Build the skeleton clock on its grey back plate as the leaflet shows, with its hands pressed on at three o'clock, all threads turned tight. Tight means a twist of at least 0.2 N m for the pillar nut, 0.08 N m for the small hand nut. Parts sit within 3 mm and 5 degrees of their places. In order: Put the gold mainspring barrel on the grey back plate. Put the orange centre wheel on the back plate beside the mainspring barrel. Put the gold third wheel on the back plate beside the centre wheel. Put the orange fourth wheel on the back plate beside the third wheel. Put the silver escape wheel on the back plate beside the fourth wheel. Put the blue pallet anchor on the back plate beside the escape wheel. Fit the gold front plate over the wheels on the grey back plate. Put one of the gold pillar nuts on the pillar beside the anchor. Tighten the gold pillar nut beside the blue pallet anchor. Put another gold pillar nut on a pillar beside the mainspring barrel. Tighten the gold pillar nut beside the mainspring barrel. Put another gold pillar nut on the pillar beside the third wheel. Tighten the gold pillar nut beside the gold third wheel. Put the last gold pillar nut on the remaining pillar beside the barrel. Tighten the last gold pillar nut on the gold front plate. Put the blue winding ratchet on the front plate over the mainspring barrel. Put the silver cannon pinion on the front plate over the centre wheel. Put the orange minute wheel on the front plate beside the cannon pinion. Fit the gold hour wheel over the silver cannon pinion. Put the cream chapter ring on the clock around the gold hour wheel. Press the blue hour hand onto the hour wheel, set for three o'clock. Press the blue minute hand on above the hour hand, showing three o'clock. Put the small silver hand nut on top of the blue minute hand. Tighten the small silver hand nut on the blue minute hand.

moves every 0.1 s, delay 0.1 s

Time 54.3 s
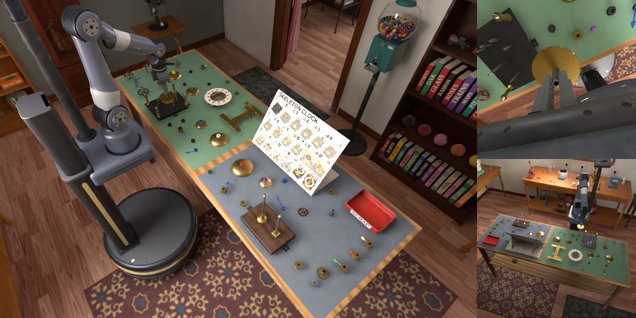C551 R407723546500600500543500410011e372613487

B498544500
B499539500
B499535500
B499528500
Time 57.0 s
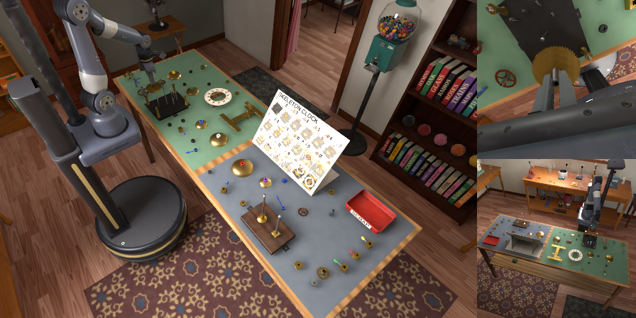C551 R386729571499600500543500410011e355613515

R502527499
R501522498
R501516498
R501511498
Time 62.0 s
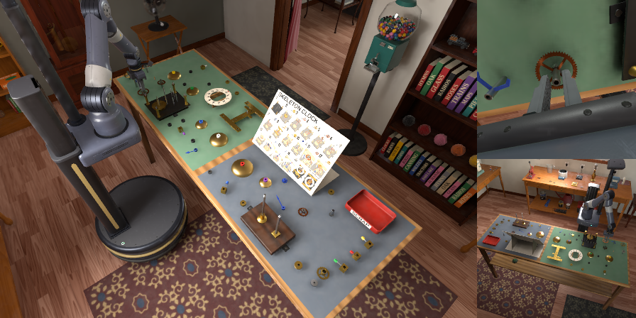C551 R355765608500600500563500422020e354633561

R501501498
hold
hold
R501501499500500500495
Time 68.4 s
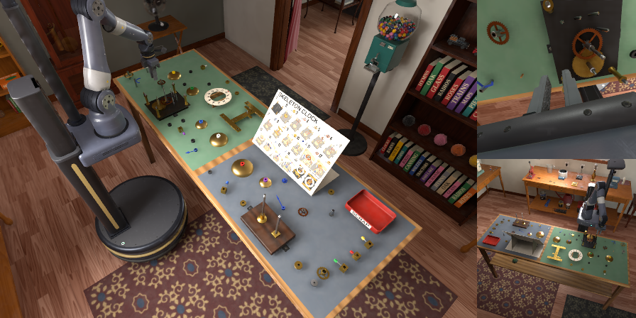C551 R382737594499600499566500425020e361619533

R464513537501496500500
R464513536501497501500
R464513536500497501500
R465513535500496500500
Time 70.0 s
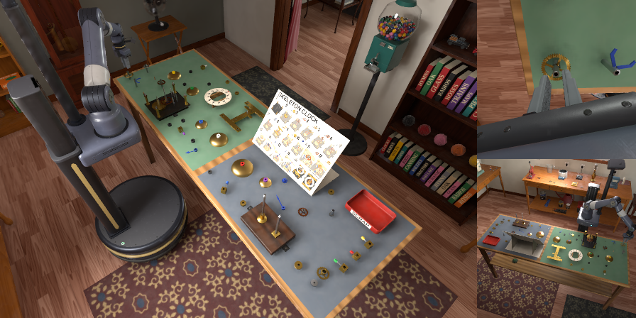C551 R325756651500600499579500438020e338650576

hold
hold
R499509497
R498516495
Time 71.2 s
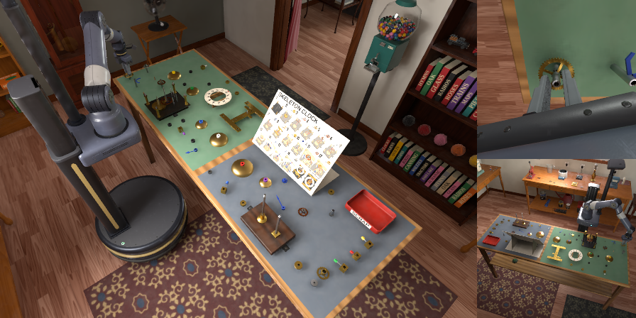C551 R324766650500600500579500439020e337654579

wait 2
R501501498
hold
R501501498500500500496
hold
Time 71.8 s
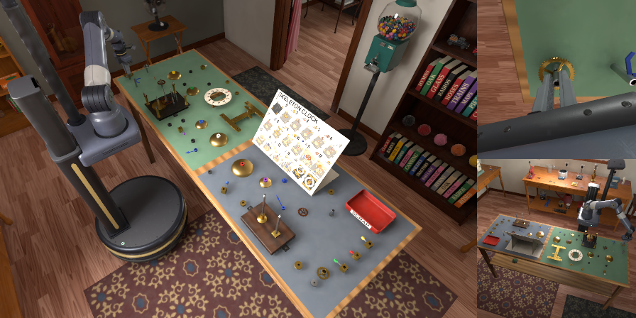C551 R324766650500600500579500439011e337654579

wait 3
R501492498
R501483498
R501478498
R501478498
R502473497
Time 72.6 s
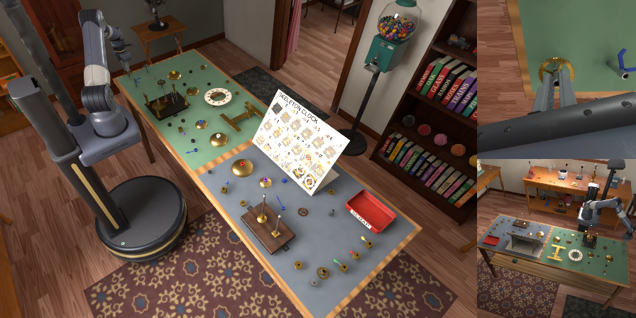C551 R324760650500600500579500439011e337651577

R505468494
R518472483
R531478472
R538482465
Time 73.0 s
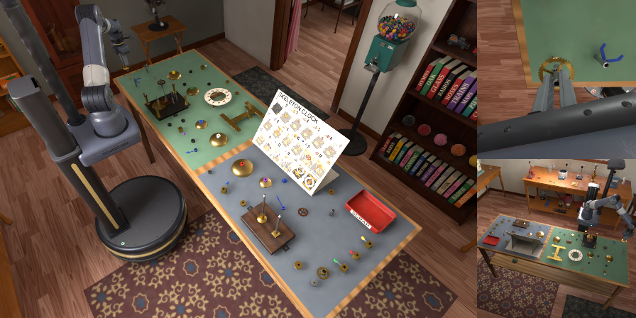C551 R327748647500600500579500439011e339643571

R539484464
R539485464
R540485464
R540486464
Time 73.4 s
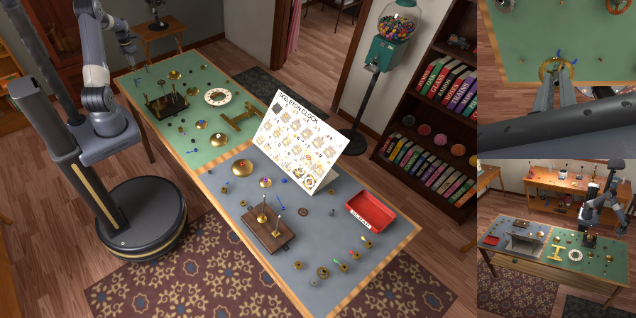C551 R343741633500600500579501439011e347631559

R539486465
R540485464
R539485464
R539486464
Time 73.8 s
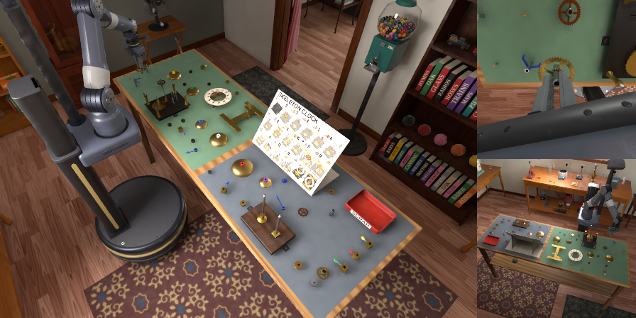C551 R360734618500600501579501439011e354623546

R540486464499500500500
R540485464
R540486464
R540489465
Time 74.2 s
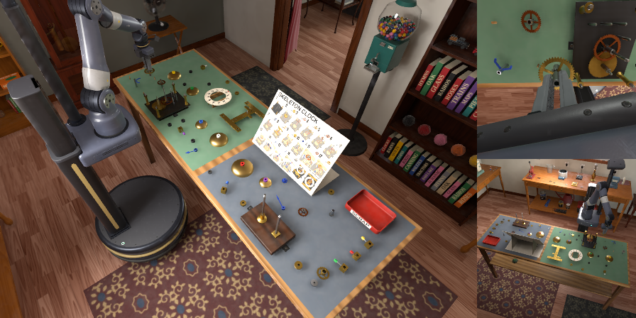C551 R377727603499600500579500439011e358618533

R540492464
R541496464
R541501464
R537512468
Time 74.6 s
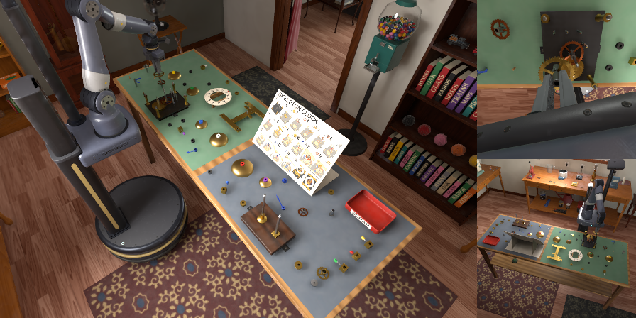C551 R394723587500600500579500439011e360616524

R531522472
R518527484
R506526494
R501517499500500500500
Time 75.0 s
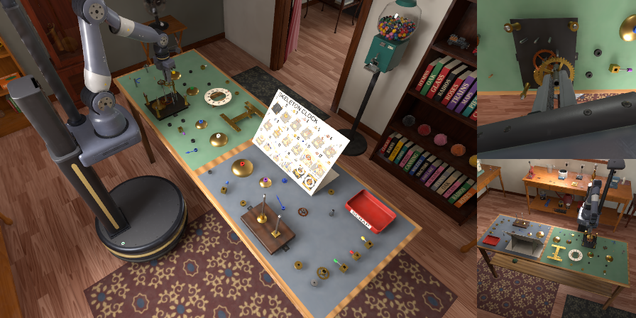C551 R407731576500600500579500439011e367617524

hold
hold
hold
hold
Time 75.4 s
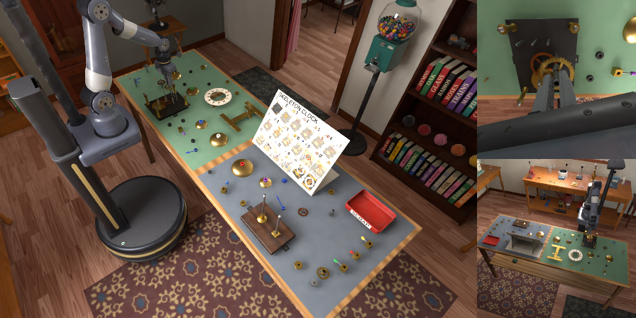C551 R407735576500600500579500439011e368618527

R501512499
R501524499
R501525499500500501500
R501518499
R501513498
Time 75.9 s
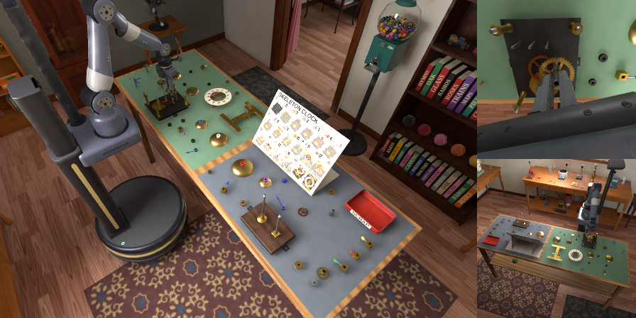C551 R407742576499600499579500439011e372620531

R501512498
R501516499
R500522499
R500525499
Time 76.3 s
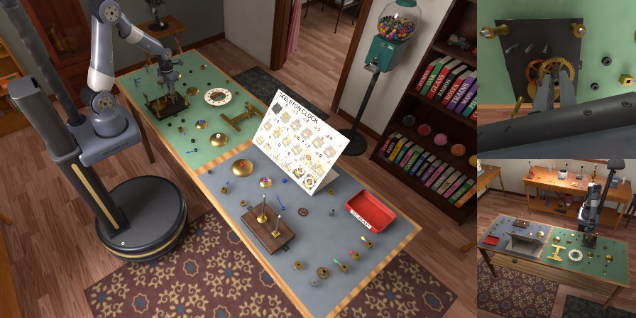C551 R407748576499600500579501439011e375623534

R501524498
R501519498
R501512499
R500506499
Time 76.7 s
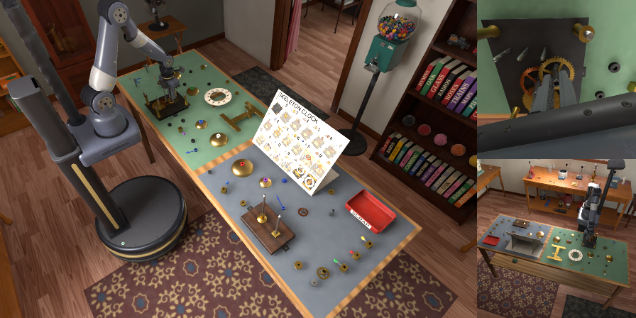C551 R407758576499600500579501439011e381627540

hold
hold
hold
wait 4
R500501498500500500510
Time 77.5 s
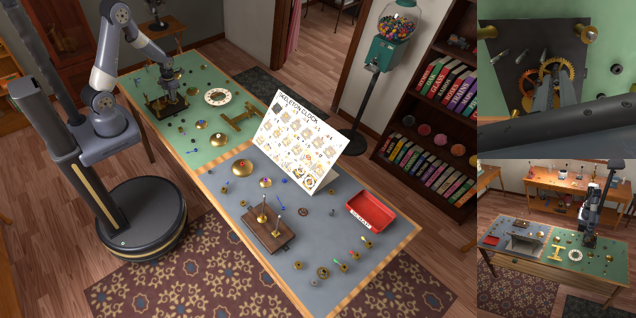C551 R407759576499600500579501439011e381628540

R500501498500500500509
hold
hold
R501494499
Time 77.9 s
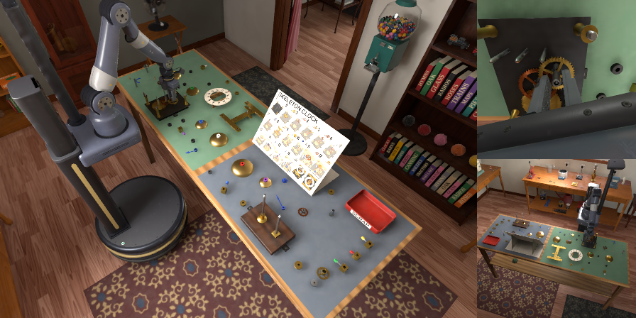C551 R407759576499600500579500439020e381628540

R501483499
R501469498
R500457498
R496455506
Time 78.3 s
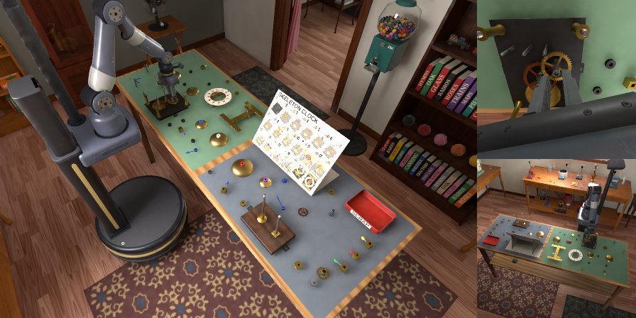C551 R407749576499600500579500439020e377624536

R490462519500499500500
R484478532500497500500
R480497541500497500500
R478511545500497501500
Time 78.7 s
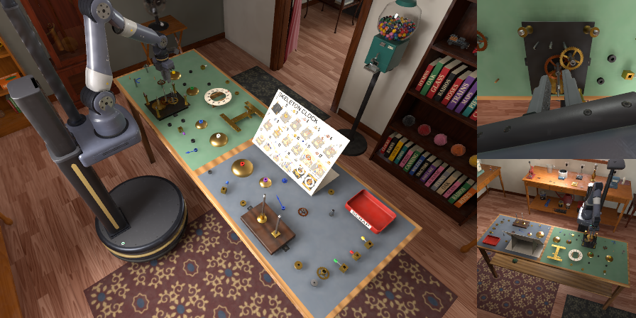C551 R401736587500600500580500441020e368619531

R477517546500496501500
R477520546500496500500
R478522544501497500500
R478524542501497500500
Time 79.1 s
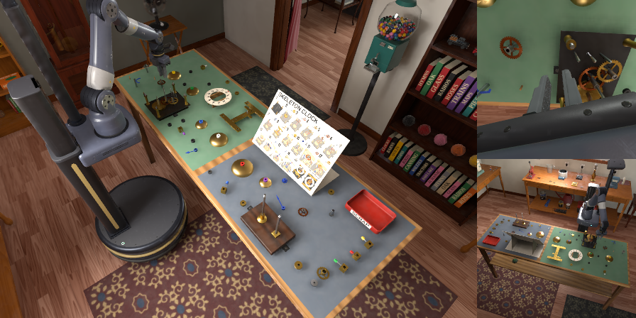C551 R391743607500600499583500445020e368625545

R479526541501497500500
R482525535501497500500
R486521527
R492513517501498500500
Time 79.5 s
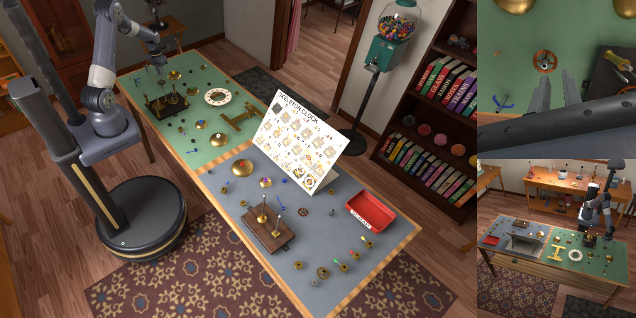C551 R383753624500600499586500448020e367635560

R497505506
hold
hold
R501501498
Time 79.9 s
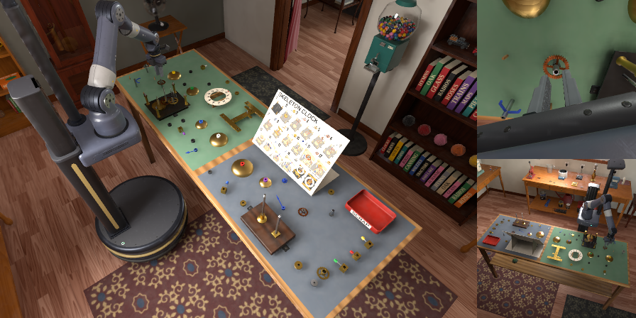C551 R381755628500600500586500449020e366638564

hold
R500502498
R499509498
R498516497
R498517497
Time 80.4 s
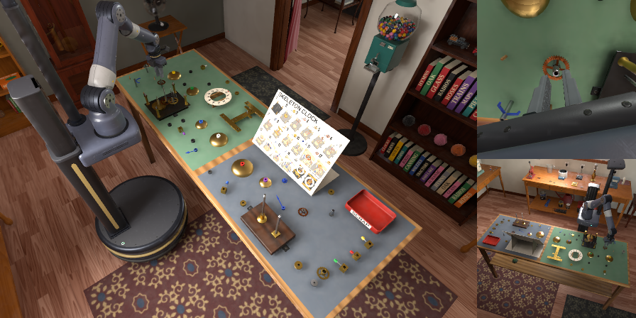C551 R381758627500600500586500449020e366639564

R499514498501501500500
R500513498
R500512498
R500507498
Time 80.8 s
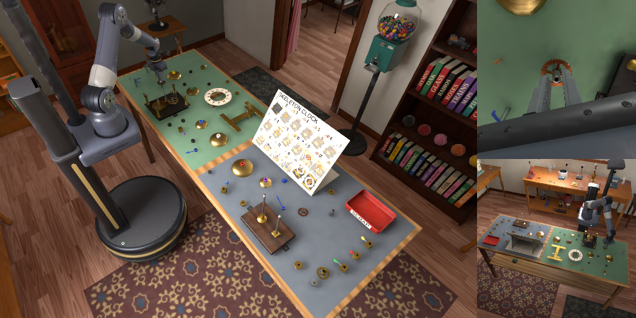C551 R380764627500600500586500448020e367642567

R500503499
hold
R501501498500500500487
hold
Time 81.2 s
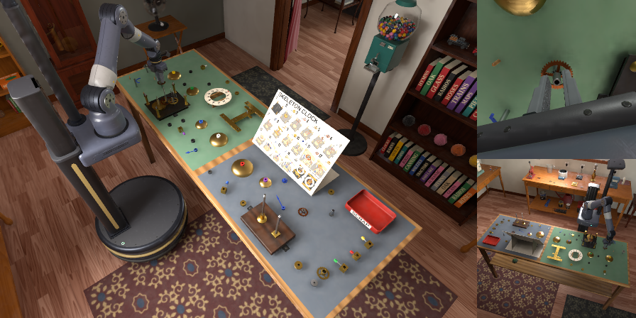C551 R380765627500600500586500448019e367643568

hold
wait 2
R500501499500500500496
hold
hold
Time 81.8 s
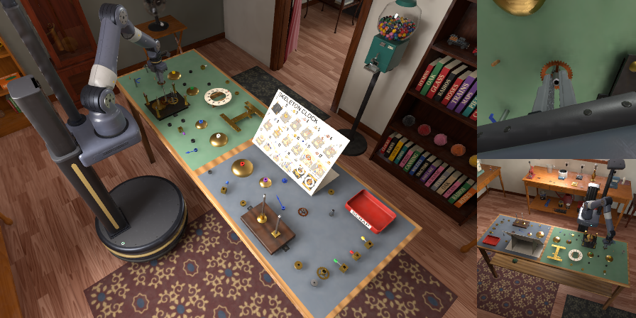C551 R380765627500600500586500448011e367643568

R500492499
R500483498
R500478498
R501477498
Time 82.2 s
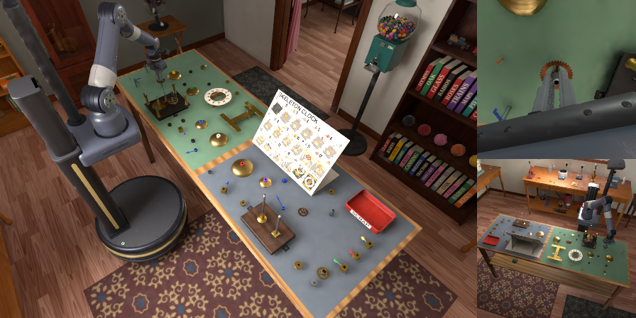C551 R380761627500600500586500448011e366641567

R501474498
R503468494
R511464484
R519464473
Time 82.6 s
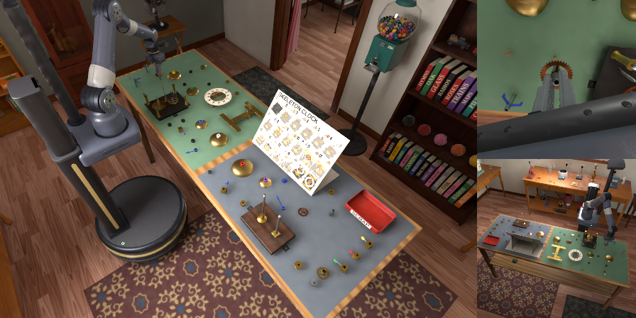C551 R381748626500600500586500449011e365635560

R524465466
R525469463
R526474461
R528477460
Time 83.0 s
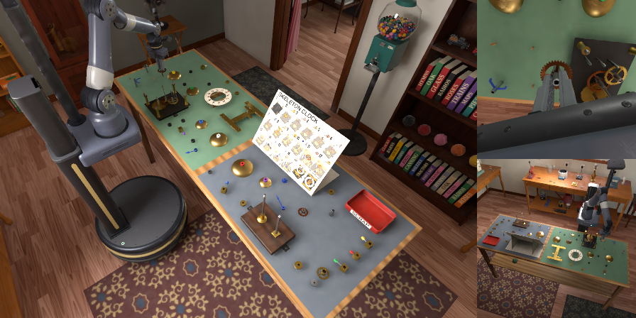C551 R391734612500600501586501448011e366625546

R529480458
R530484457
R531492457499500500500
R528503460
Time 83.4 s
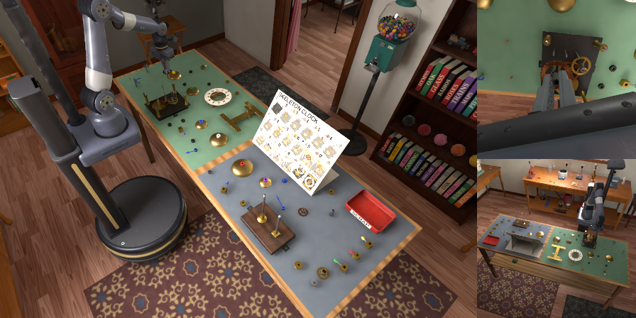C551 R404725594500600501586501448011e367620533

R519523473
R510540487
R503541496
R500531498
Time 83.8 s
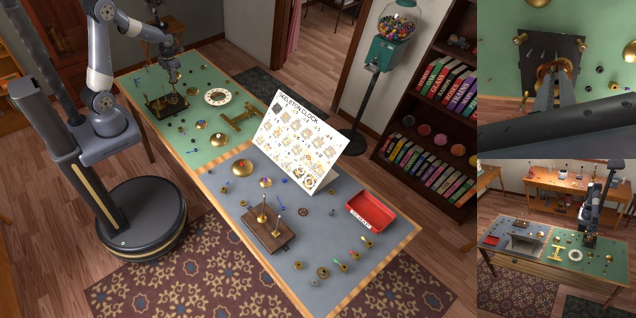C551 R411736585500600499586500448011e371621531

R500516499
R500506499
hold
hold
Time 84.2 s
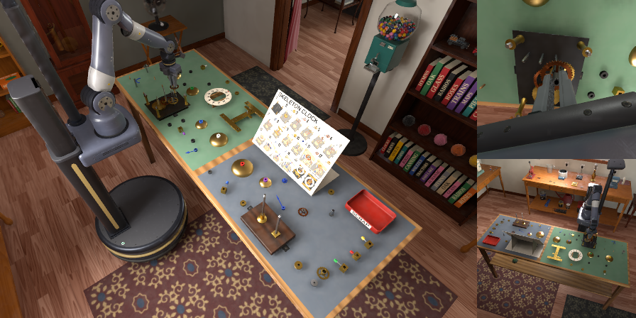C551 R410742585500600500586500448011e375623535

R500502499501499500500
R500505499
R500507498501500500500
R500507498
R501510498
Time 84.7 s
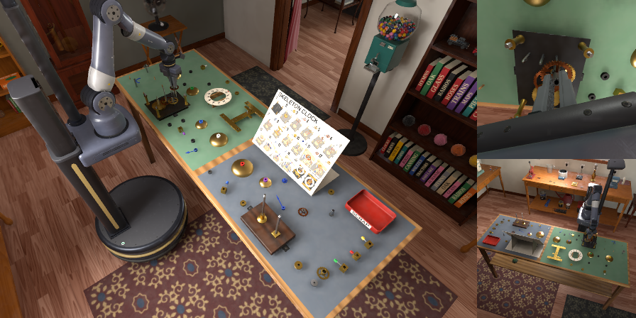C551 R410744585500600501586500449011e375623536

R501513499
R500518499
R500522499
R500522499
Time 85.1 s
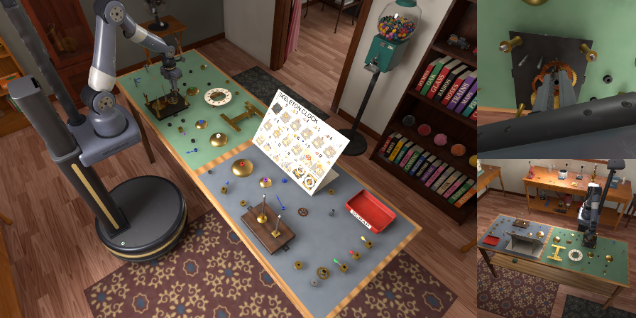C551 R410749585500600501586500449011e378626539

R500520498
R501515498
R501510499
R500505499
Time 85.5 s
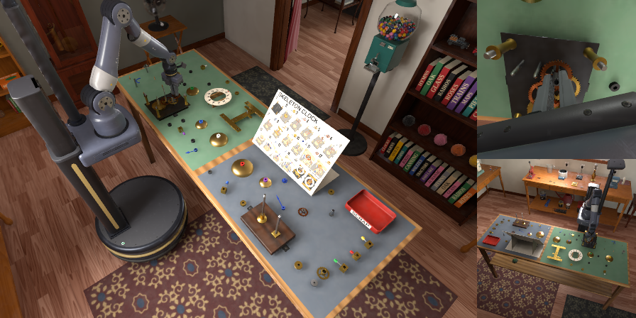C551 R410758584500600501586500449011e382629543

hold
hold
R501501498500500500510
hold
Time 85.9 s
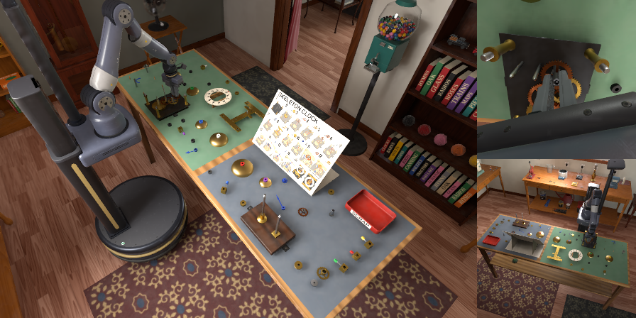C551 R410759585500600501586500449011e382630544

hold
hold
R500494499
R500483499
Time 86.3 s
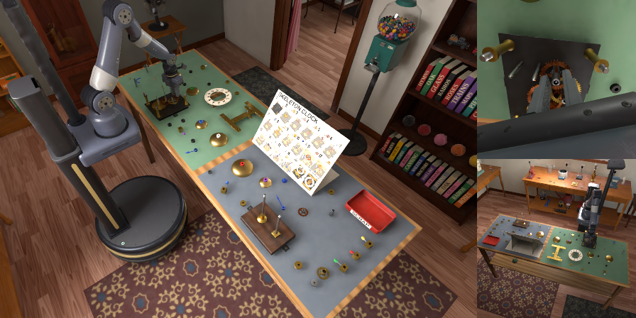C551 R410759584500600501586500449021e382630544

R497473503
R492466510
R484470521
R476483533
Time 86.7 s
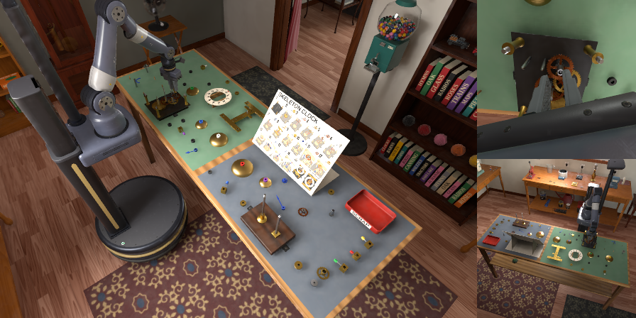C551 R409748587500600501586500449021e376625539

R471495541
R469500544500501501500
R469502543
R469504542
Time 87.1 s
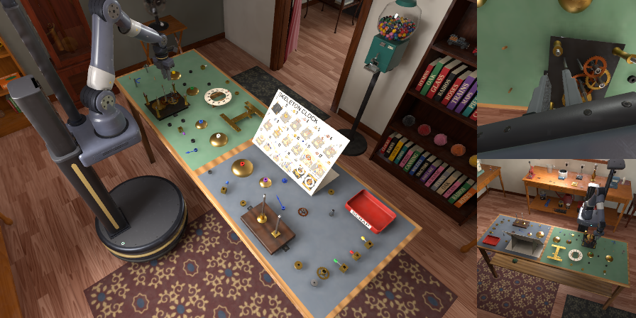C551 R397744604500600500586500448021e370626545

R469506542
R470508542
R470509543
R469509543500500500500
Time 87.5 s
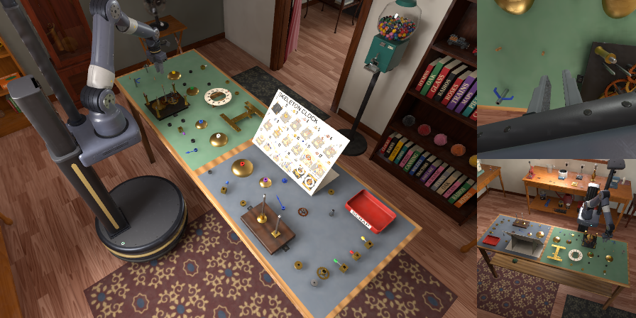C551 R383746623500600500585500448021e365632557

R470508542
R469508542
R470509541
R469509542
